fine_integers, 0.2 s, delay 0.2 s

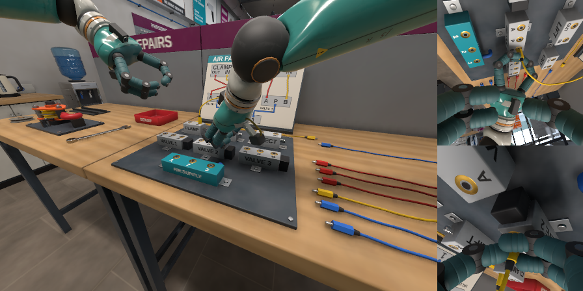R 562 -13 904, 61 16 -78, -56 78 -27, 0, tips 0 -10 130, 12 -2 127, -12 12 130. L 554 127 1034, -11 -74 -66, 86 -40 30, 20, tips 0 19 129, 12 -17 130, -12 -18 131. Base. Head 0 26. Camera 199 0 1061, 90 0 -43, 0 -100 0
56173,-1342,90438,-8593,23075,-831,0,0,-980,13002,1151,-155,12715,-1152,1214,13013,55375,12716,103424,20963,11503,-6527,1995,0,1933,12928,1152,-1728,13034,-1151,-1817,13055,0,0,0,11,4495

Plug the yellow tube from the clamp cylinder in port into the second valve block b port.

55705,-1463,89234,-8882,23841,-759,0,0,635,11902,1151,-704,12274,-1151,-621,11756,55428,12693,103463,20964,11500,-6524,2020,0,1981,12929,1152,-1751,13046,-1152,-1838,13086,4,-8,-1,6,4495
